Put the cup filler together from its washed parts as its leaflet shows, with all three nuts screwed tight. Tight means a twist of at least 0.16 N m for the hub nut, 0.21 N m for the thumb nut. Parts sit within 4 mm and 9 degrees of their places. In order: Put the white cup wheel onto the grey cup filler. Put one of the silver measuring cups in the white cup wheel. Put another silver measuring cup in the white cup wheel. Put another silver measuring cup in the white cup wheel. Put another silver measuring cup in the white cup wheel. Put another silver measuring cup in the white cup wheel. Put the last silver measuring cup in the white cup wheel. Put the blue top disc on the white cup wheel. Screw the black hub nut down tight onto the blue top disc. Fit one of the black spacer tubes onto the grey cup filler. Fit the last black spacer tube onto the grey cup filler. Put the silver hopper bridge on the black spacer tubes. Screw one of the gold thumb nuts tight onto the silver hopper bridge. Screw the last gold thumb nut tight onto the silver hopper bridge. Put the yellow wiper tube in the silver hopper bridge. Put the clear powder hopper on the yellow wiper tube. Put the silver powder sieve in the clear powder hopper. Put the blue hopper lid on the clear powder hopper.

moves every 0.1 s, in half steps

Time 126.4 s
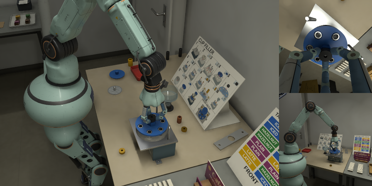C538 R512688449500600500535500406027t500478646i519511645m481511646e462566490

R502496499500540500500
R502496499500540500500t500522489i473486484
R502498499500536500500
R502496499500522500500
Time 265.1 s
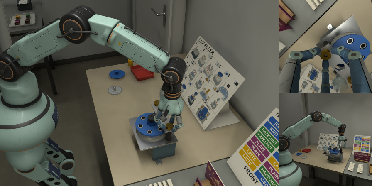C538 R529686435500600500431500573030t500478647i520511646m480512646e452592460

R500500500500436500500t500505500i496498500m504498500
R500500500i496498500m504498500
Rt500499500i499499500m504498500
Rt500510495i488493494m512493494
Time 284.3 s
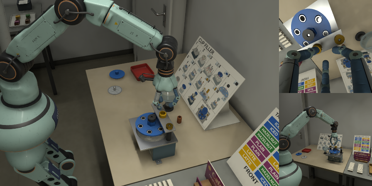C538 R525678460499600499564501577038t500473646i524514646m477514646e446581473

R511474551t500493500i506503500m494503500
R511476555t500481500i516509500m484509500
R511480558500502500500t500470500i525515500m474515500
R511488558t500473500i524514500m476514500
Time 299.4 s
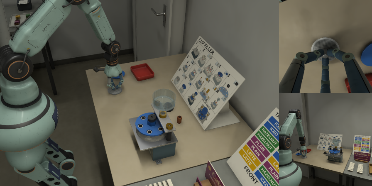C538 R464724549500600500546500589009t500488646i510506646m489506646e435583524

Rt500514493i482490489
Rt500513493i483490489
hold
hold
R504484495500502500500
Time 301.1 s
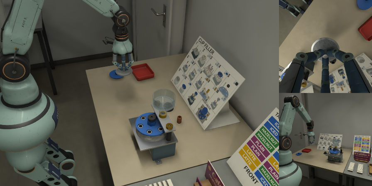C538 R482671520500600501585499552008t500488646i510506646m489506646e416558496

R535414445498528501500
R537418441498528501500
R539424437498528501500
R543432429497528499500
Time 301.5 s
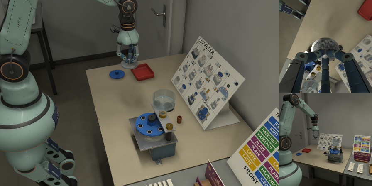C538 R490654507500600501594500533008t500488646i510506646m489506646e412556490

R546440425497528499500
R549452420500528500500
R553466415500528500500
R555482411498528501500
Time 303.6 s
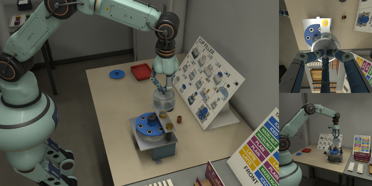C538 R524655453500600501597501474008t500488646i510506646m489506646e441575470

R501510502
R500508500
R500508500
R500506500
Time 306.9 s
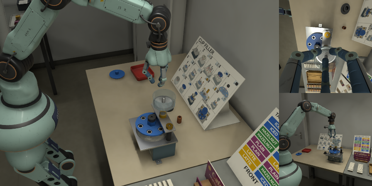C538 R517654467500600500599500488025t500479646i517510647m482510646e435569476

R459532596501480502500
R460536593501480502500
R461536592500480500500
R458536594500480500500
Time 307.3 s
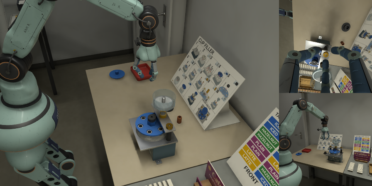C538 R508662488500600500600500503034t500475646i521512647m478513647e429564484

R459536596501480502500
R460536593503480501500
R461536592502482499500
R460534593500482500500
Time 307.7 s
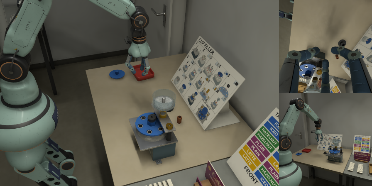C538 R499670508500600500598500517034t500475646i521512647m478513647e426563491

R458536594501480502500
R460536593503480501500
R460536593502480499500
R460536593500480500500
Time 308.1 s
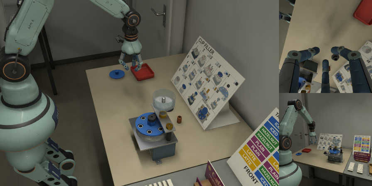C538 R490678529500600500595500532034t500475646i521512647m478513647e425564500

R461536595501480502500
R461536592501482502500
R460536593502480499500
R458536594502480499500
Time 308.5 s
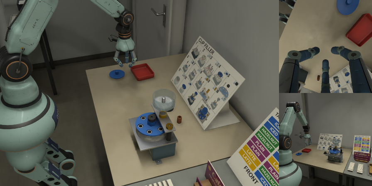C538 R481686549500600500589500546034t500475646i521512647m478513647e425567510

R459536596503480501500
R459536596501480502500
R460536593500480500500
R460538593502480499500
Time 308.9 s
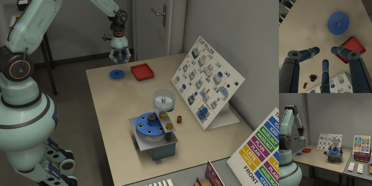C538 R472694570500600499581500559034t500475646i521512647m478513647e425573522

R460540590503482501500
R467552579503482501500
R474564561502482499500
R484570540502484499500
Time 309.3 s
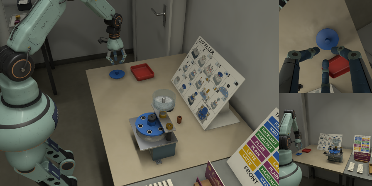C538 R465706586500600500572500569034t500475646i521512647m478513647e426583534

R494564519502488499500
R496552505501492502500
R498538501
R500520500502498499500
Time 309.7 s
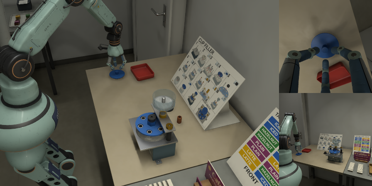C538 R465716587499600500568500573034t500475646i521512647m478513647e428590539

hold
hold
hold
R501516497
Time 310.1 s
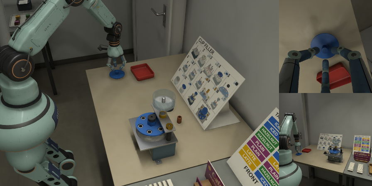C538 R465717587500600501568499573034t500475646i521512647m478513647e428590539

R502532496
R502536496
R502530499
R500516500
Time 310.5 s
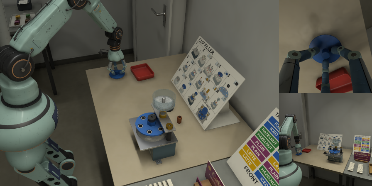C538 R465724586500600500568500573034t500475646i521512647m478513647e430594541

hold
hold
Rt500505501i494497500m505497500
Rt500511501i489494500m510494500
Rt500512500i489494500m510494500
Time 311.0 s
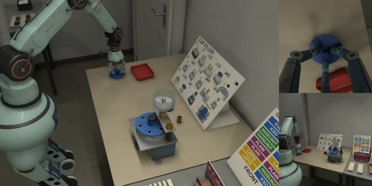C538 R465724586500600501568500573025t500479647i517510647m482511647e430595541

Rt500503499i497498499m503498499
Rt500506497i492495495m508495496
Rt500511494i485491490m514492491
Rt500514493i482490489m518490490
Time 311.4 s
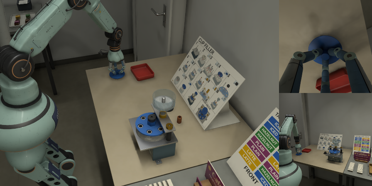C538 R465724586500600501568500573016t500483647i513508646m486508646e430595541

Rt500514493m517491490
hold
hold
R501484497
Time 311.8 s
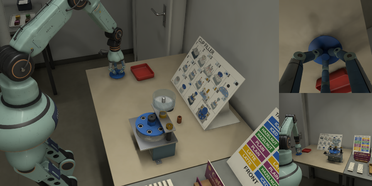C538 R465724586500600501568500573016t500484646i513508646m486508646e430595541

R503464493
R508444483
R513432469498502501500
R521428449
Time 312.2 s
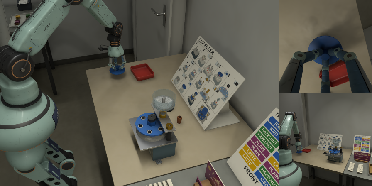C538 R466715584500600501568499573016t500484646i513508646m486508646e428587536

R528428435
R534432426
R535440420
R535448417
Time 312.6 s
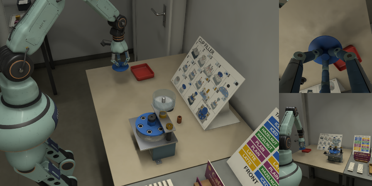C538 R473698567500600501569500573016t500484646i513508646m486508646e427576523

R538450413
R538454411
R538456411
R538456413498502501500i484489490
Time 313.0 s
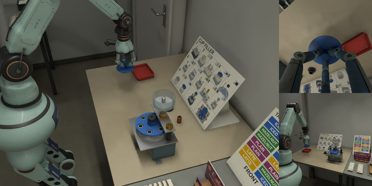C538 R482688548500600501569500573016t500484646i513508646m486508646e426569511

R539456412
R540456410
R540456410499500498500
R539458412
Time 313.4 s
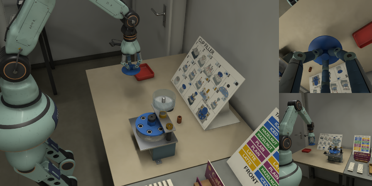C538 R490678528500600501569500572016t500484646i513507646m486508646e425564501

R538458413
R538456413497502499500
R538456411
R539458412
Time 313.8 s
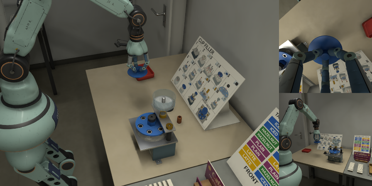C538 R499669509500600500570500572015t500484646i513507646m486508646e425563493

R541456411
R538456411
R538458413
R539458412500502500500
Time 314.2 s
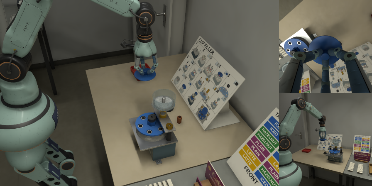C538 R507659490500600500570500572015t500484646i513507646m486508646e427563486

R538458411
R538460411
R538466411
R539472412
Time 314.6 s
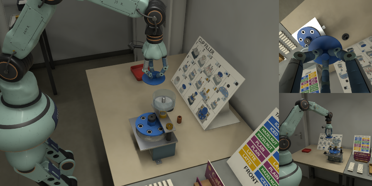C538 R516651470500600501570500571015t500484646i513507646m486508646e432567478

R539482415497502499500
R532500430
R523516445
R513526467
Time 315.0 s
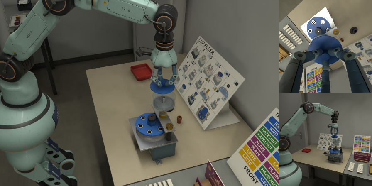C538 R523650455499600500571500570015t500484646i513507646m487508646e439573471

R507528485
R502520496
hold
hold
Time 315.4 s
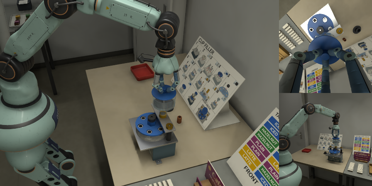C538 R524654453500600500571500570015t500484646i513507646m487508646e440575470

Ri483490490m516490490
hold
R503506501
R503512501
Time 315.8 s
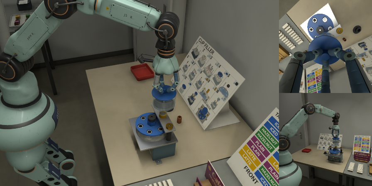C538 R524655453500600499571500570015t500484646i513507646m486508646e440575471

R501512502
R501510502
R500510500
R500510500
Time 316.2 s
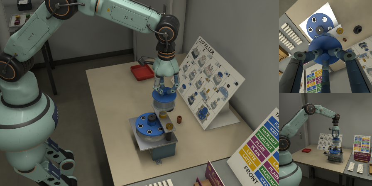C538 R524657453500600499571500570015t500484646i513507646m486508646e441575471

R499506498
R497504499
R497504499
R500504500
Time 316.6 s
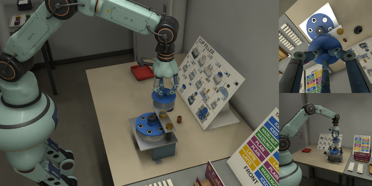C538 R524658453500600499571500570015t500484646i513507646m486508646e441575471

R500504500
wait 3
Rt500507497i491495496m508495496
Rt500499500i499500500m501500500
Rt500498500i502501500m498501500
Rt500496500i504502500m497502500
Rt500496500m497502500
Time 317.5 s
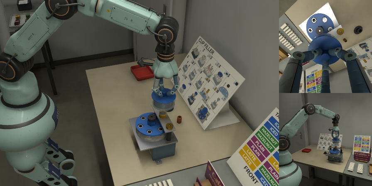C538 R524659453500600499571500570020t500481646i515509646m484509646e441575471

hold
Ri502501500
hold
Rt500499500
hold
Rt500499500
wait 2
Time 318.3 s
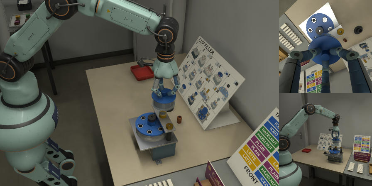C538 R524659453500600499571500570026t500478646i518510646m482511646e441575470

R497484499
R494466502
R481452504i501501500m499500500
R464444508
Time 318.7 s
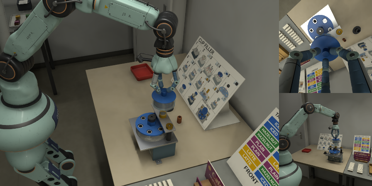C538 R522653453500600499571500570027t500478646i518510646m482511646e438573471

R440444512
R424454516500500500500t500494500i506503500m494504500
R418462518t500482500i516509500m484510500
R422468517t500480500i518510500m482510500
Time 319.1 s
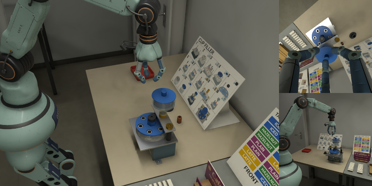C538 R507642456501600499571500570040t500471646i524514646m476514646e423561475

R430472514t500486500
R445478511
R458484509
R470490506
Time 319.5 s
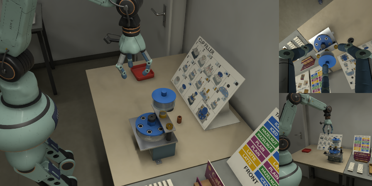C538 R494637459501600499571500570070t500457646i537521646m463521646e411554477

R482494502
hold
hold
hold
